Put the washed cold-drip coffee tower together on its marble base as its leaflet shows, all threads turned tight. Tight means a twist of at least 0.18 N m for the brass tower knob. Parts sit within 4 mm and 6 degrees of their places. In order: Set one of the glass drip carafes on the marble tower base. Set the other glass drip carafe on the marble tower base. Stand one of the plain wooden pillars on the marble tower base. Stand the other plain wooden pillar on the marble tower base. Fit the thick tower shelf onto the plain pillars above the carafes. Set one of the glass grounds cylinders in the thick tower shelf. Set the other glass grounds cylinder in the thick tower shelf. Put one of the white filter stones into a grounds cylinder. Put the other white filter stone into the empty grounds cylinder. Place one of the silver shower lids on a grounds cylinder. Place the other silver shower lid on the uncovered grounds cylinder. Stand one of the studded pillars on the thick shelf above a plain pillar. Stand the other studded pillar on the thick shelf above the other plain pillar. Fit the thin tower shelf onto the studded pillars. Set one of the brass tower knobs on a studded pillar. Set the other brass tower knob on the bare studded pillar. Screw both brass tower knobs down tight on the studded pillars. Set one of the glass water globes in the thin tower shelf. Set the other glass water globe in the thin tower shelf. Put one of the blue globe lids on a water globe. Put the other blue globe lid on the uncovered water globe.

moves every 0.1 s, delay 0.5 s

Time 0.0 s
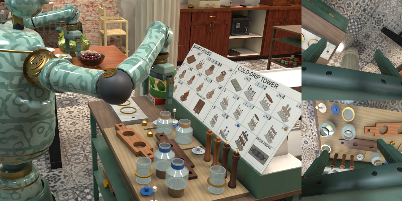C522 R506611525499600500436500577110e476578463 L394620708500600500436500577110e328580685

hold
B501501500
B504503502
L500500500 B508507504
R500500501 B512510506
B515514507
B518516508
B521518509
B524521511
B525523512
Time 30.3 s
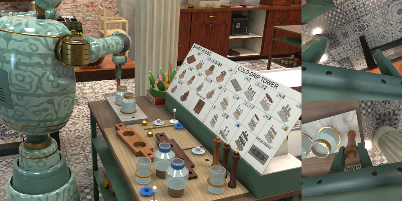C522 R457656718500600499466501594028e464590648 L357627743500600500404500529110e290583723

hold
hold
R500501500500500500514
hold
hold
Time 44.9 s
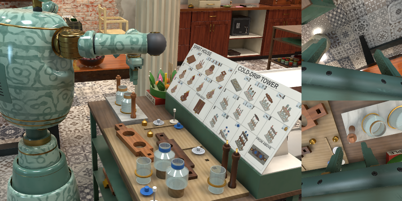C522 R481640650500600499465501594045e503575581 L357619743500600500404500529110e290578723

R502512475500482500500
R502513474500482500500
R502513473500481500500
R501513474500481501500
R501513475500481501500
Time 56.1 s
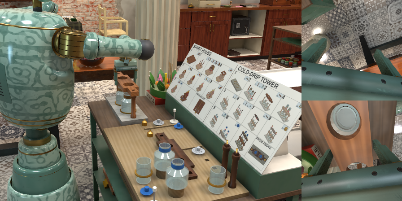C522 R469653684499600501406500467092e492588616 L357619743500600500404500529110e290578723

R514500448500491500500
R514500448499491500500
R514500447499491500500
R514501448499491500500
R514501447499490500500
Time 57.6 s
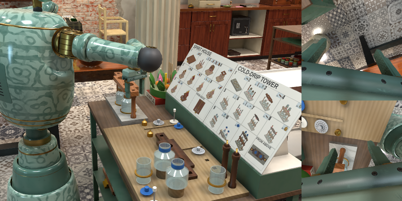C522 R484646618500600501427501432070e497582547 L358619743500600500404500529110e290578723

R508507448500491499500e458487464
R507506448500491500500e457490468
R506506447499491500500e458490473
R506506448499491499500e460493479
R506506448500490499500e461494483
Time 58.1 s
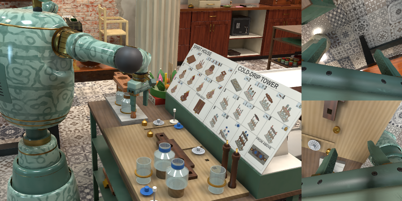C522 R490650587499600500441500419070e475573517 L357619742500600500404500529110e290578723

R506507448500490500500e464497486
R506506448499491500500e467501489
R506506448499491499500e469503491
R506506450500491499500e475504494
R506506453500491500500e480505495
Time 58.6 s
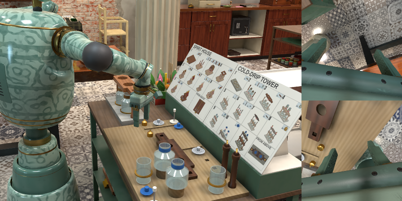C522 R492653561500600500454500411070e456569506 L357619742500600500404500529110e290578723

R505505458499492500500e486507497
R504506464499494500500
R503507472499495499500
R502508481499496499500
R502509489
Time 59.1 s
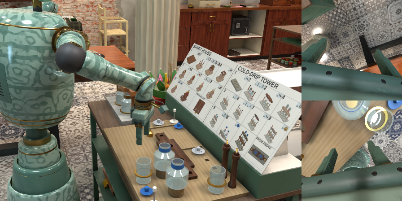C522 R494657530500600501472501404070e436570500 L357619742500600500404500529110e290578723

R501506495
R500502499500500500500
R500499500
hold
hold
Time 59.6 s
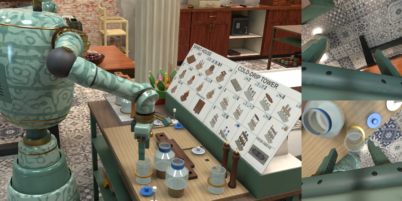C522 R495660515500600500481500402070e433573500 L357619742500600500404500529110e290578723

hold
R499507500
R498514500
R499519499e502512500
R500520500e504515501
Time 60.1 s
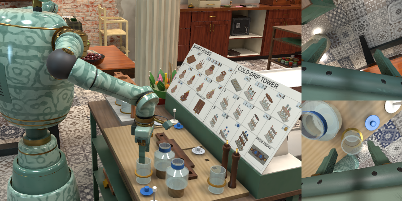C522 R495662514500600500481500402070e433574500 L357619742500600500404500529110e290578723

R500517500
R500511500
hold
hold
hold
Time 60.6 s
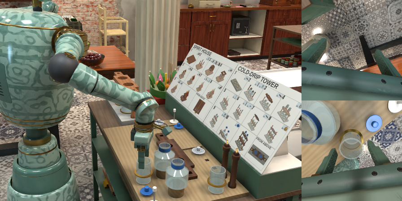C522 R495668513500600500482500402070e434577500 L357619742500600500404500529110e290578723

R500500500500500500478
hold
hold
hold
R499495500
R499486500500500500494
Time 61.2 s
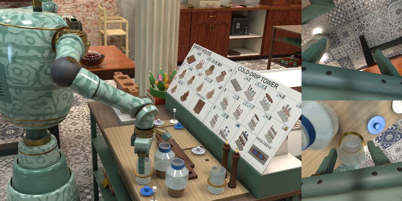C522 R495672513500600500482500402070e435580500 L357619742500600500404500529110e290578723

R499474502
R499465506500499500500e493482499
R499458509e493479500
R499453512e493475501
R498455521500498501500e497475502
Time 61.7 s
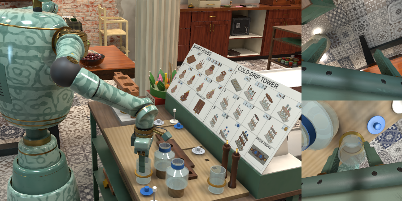C522 R495671514500600500482500402054e434578500 L358619742500600500404500529110e290578723

R497466535500497501500
R497478545500496500500
R496487552501496500500
R496492553501496501500e527496506
R496493554501495501500
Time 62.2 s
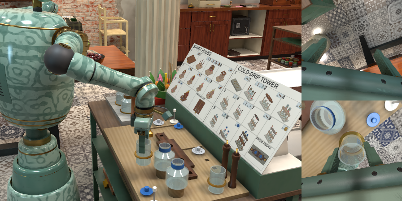C522 R495652517500600500482500402054e431568500 L357619742500600500404500529110e290578723

R496494554501495500500
R496494553500496500500
R496493553500496500500e542506517
R496492553501496500500e542512519
R496492553501496500500
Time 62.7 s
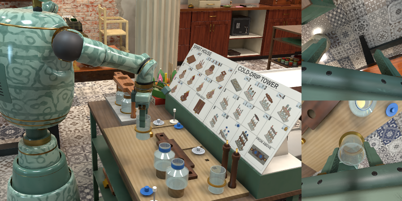C522 R494640541500600499489499401054e439560502 L357619742500600500404500529110e290578723

R495493553500495500500
R492493553500495500500
R489492553501496500500
R486492552501496500500
R484493551501496500500
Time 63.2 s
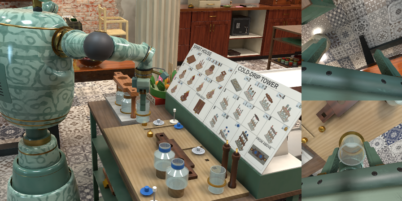C522 R494637571500600499497499400054e461562510 L358619743500600500404500529110e290578723

R484493551500496500500
R484492552500496500500e528524559
R484492551501496500500
R483493551501495500500
R483494551500495500500
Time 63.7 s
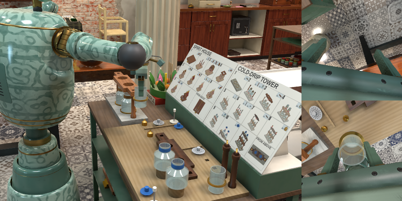C522 R489633603500600499507499400054e490578534 L357619742500600500404500529110e290578723

R484495551500496500500
R484496551501496500500
R483496551501496500500
R483496551501496500500
R483496552501495500500
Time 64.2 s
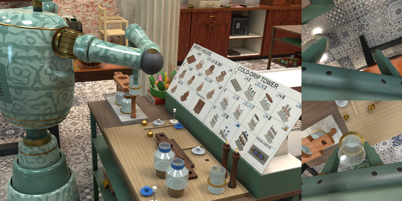C522 R482629632500600499515499401054e502587568 L357619742500600500404500529110e290578723

R484496552501495500500
R484496551501496500500e479503548
R484497548501496500500
R486497545501496500500
R488498540501497500500
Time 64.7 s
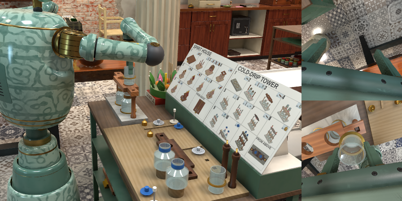C522 R474627660500600499523499403054e500587599 L357619743500600500404500529110e290578723

R490500533501497500500
R493503524
R496506516501499501500
R499506509
R501504503501500500500
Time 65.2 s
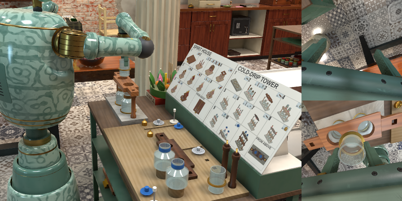C522 R467626687500600499531499405054e488586623 L357619743500600500404500529110e290578723

R500501499
hold
hold
R501506500
R501512499
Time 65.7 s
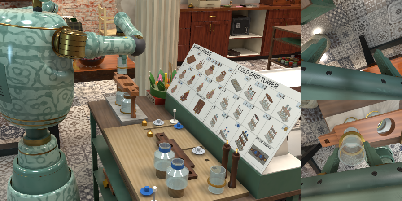C522 R464628698500600499533499406054e482588630 L357619743500600500404500529110e290578723

R500512499
R500510499
R500508500
R500507500
R500506499
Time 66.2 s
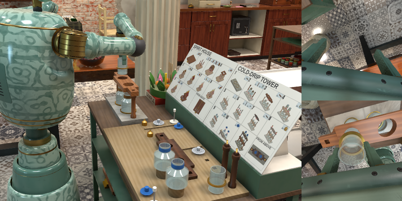C522 R464630697500600500533500406054e482590629 L357619743500600500404500529110e290578723

R500506499
hold
hold
hold
R499506500
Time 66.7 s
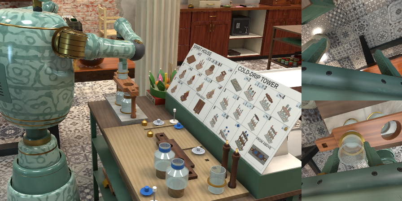C522 R464636697500600500533500406054e482594629 L357619743500600500404500529110e290578723

R499513500
R500514499
R500511499500500500512
R500506499
hold
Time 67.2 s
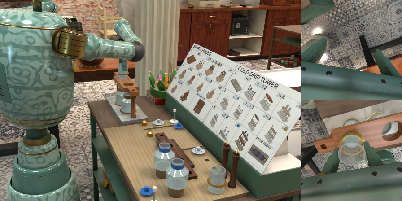C522 R464637697500600500533500406054e482594629 L357619743500600500404500529110e290578723

R500500500
R500499500
R500492500
R500484499
R499480499e502491501
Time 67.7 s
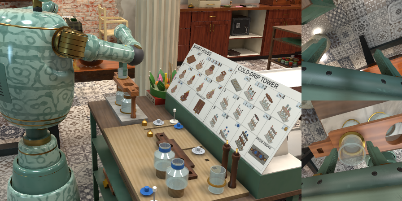C522 R464643697500600499533499406066e481598628 L357619743500600500404500529110e290578723

R499479499
R500482500
R500487500
R500493499
hold
hold
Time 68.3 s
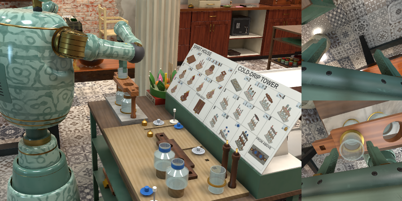C522 R464637697500600500533500406066e482594629 L357619743500600500404500529110e290578723

R500499500
B500499500
B498492500
B495480499
B492468499
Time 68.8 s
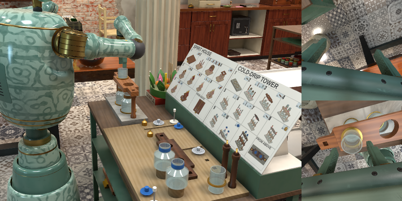C522 R464632697500600499533500406066e482592629 L357619743500600500404500529110e290578723

B490460498
B489458498
B490461498
B493472499
B496485500
hold
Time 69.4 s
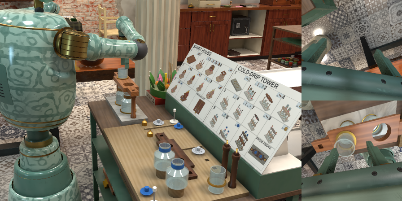C522 R469632691500600499533499406066e487591623 L362619736500600500404500529110e295578716

hold
hold
hold
hold
hold
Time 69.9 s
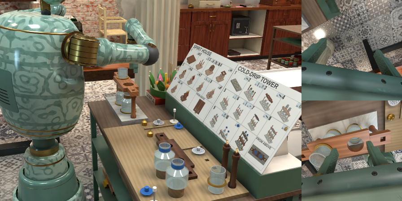C522 R480632674500600500533500405066e497592607 L373618720500600500405499530110e305578701

hold
hold
hold
R504501491500501500504
R508502482
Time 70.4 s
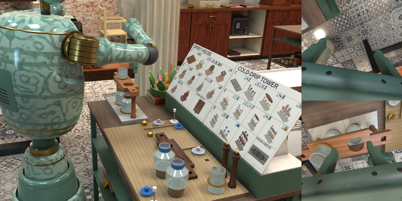C522 R479632675500600500533500405066e496591607 L373619721500600500405500530110e305578702

R514504472500502500500
R517505466500503500500
R520506460500504500500
R522507455499504500500
R523507451499504501500
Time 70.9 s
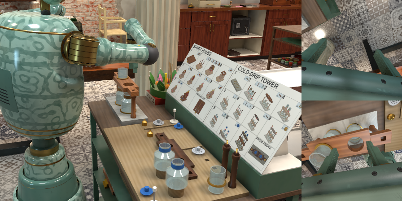C522 R480632674500600499532500405067e498592606 L373619721500600500404500530110e305578702

R524507451499504501500e517508451
R524507453500504500500e513507450
R524508452500504500500
R523507452499504500500
R523507452499504500500
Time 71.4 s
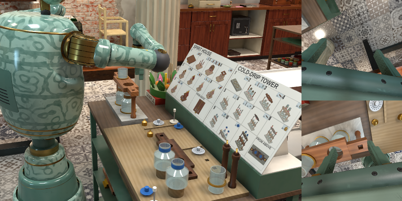C522 R489635655500600500527500404070e509594587 L373619721500600500404500530110e305578702

R524507453499505500500
R524508452499505500500
R523507452500504500500
R523507453500504500500
R523507453499504500500
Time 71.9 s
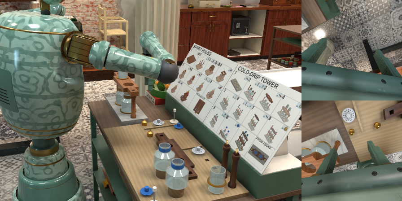C522 R500639628500600500519500402070e515596559 L373619721500600500404500530110e305578702

R523507454499504500500
R523507453500504500500
R523507453500504500500
R523507453500504500500
R524507453500504500500
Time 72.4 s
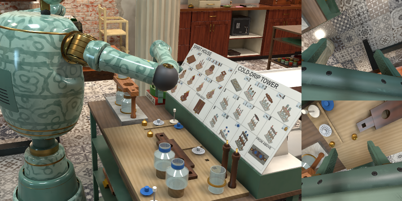C522 R513643599500600500510500401070e510590524 L373619721500600500404500530110e305578702

R524507454500504500500
R523507453500504500500
R523508452499504500500
R523507454499504500500
R523507454500504500500
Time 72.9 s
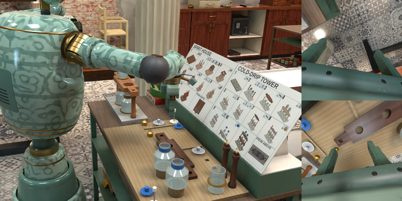C522 R525647572500600500503500400070e499574506 L373619721500600500404500530110e305578702

R523507453500504500500
R523507453500505500500e494500494
R523507454500504499500
R524508454500504499500
R523508454499504500500
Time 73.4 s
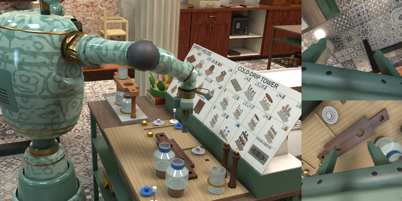C522 R537651546500600500495500400070e492564499 L373619721500600500404500530110e305578702

R521507458499504500500
R520506461500503499500
R516506469500503499500
R512507476
R508509483499501500500
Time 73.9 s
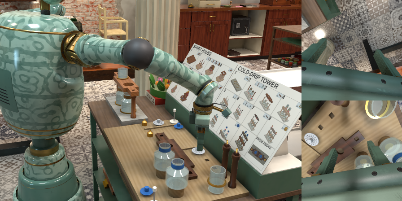C522 R547655522500600500488500401070e490564497 L373619721500600500404500530110e305578702

R505509490
R502506495
hold
hold
R500499500
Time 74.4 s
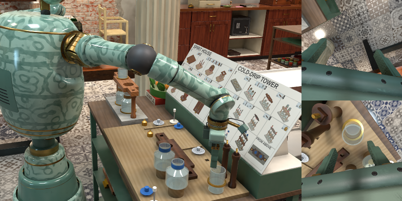C522 R556658503500600500482500402070e493569499 L373619721500600500404500530110e305578702

R501500500500501500500
R504502502
R506504504
R505509504
R503513502
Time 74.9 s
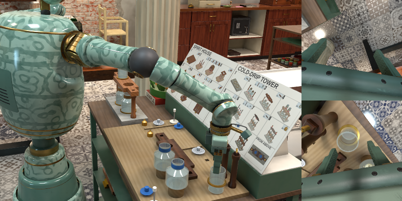C522 R557661500500600500482500402070e494571500 L373619721500600500404500530110e305578702

R501516501
R500518500
R500516500
R500510500
R499505500
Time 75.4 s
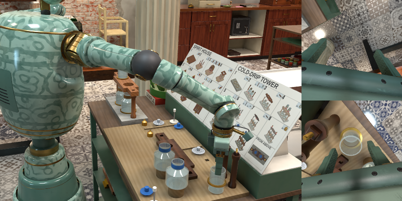C522 R560665501500600500481500402070e497575503 L373619721500600500405500530110e305578702

hold
hold
R500499500500500500478
hold
hold
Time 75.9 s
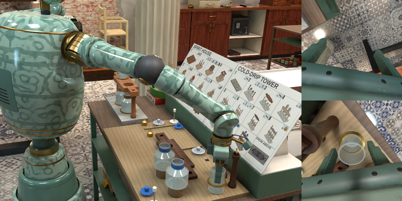C522 R560672502500600500481500402070e499578505 L373619721500600500404500530110e305578702

hold
R500498500
R499491501
R497482505
R490479516500498499500
R484480528501497500500
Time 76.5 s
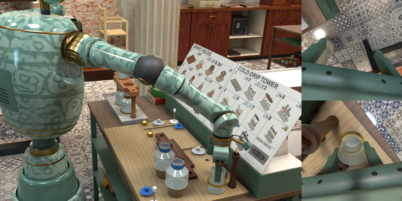C522 R560672502500600500481500402053e499578505 L373619721500600500404500530110e305578702

R479482538501496500500
R476485543500496500500
R474486546500496501500
R473486546501496501500
R473486546501496501500
